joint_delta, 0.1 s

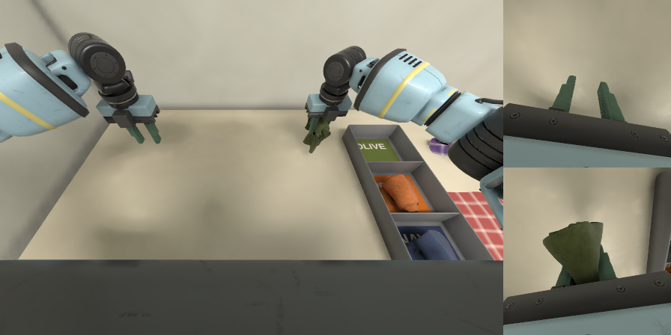R joints 104 29 -83 69 80 -87 36, 624 -215 933, 6 1 -100, 6 -100 0, 25. L joints 102 48 -74 94 83 -99 45, 531 288 983, 1 0 -100, 1 -100 0, 36. Torso joints 445. Base. Head 0 54. Camera 165 1 1349, 59 0 -81, 0 -100 0

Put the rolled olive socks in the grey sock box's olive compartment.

R500501500500500500500498 L500499500500500499501500 B500478500
